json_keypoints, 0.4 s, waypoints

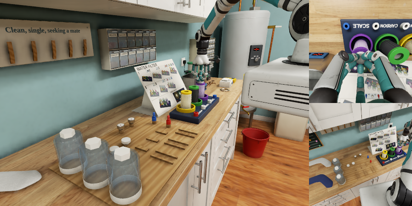R 614 -387 162, 1 -1 -100, 68 73 0, 19, tips 0 -17 146, 17 -6 146, 11 14 146, -10 15 146, -18 -6 147. Base. Camera 20 645 416, 66 -68 -33, -72 -69 -3
{"arm": {"points": [612.8, -386.2, 282.1, 600.8, -401.6, 162.1, 627.6, -372.8, 162.2], "thumb": [0.0, -17.0, 146.2], "index": [16.6, -5.8, 146.1], "middle": [10.8, 14.4, 146.2], "ring": [-10.5, 14.7, 146.4], "little": [-18.1, -6.3, 146.7]}, "base": [0.0, 0.0, 0.000]}

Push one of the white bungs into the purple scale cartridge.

{"arm": {"points": [611.0, -385.6, 269.2, 591.4, -406.6, 149.1, 631.1, -364.0, 149.2], "thumb": [0.0, -29.0, 149.3], "index": [27.7, -8.8, 149.2], "middle": [15.8, 23.3, 149.3], "ring": [-16.8, 21.8, 149.5], "little": [-20.6, -6.3, 146.5]}}
